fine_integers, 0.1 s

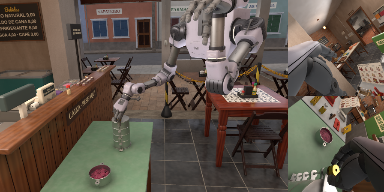R 413 -412 1024, 15 -27 -95, 86 50 0, 25, tips 15 27 124, 22 66 125, 5 68 125, -12 43 56, -28 40 51. L 566 291 1588, 57 5 -82, -82 -2 -57, 96, tips 15 12 123, 26 -105 124, 5 -106 125, -16 -106 122, -40 -102 103. Base. Camera 1082 676 1601, -60 -74 -31, -77 64 -3
41290,-41244,102443,14240,24831,-2252,2509,1538,2677,12391,2216,6579,12483,500,6792,12508,-1177,4279,5572,-2782,4048,5052,56576,29087,158806,-18917,18349,-5409,9600,1504,1199,12308,2592,-10542,12444,500,-10619,12530,-1612,-10640,12166,-3973,-10204,10317,0,0,0

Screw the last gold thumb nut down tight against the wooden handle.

41288,-41240,102444,14242,24833,-2253,2759,1460,2506,12395,2216,6779,12483,500,6724,12435,-1177,4176,6055,-2682,3748,5552,56560,29082,158837,-18918,18353,-5396,9600,1500,1195,12310,2592,-10540,12445,500,-10616,12531,-1612,-10642,12165,-3972,-10203,10318,-3,-1,1
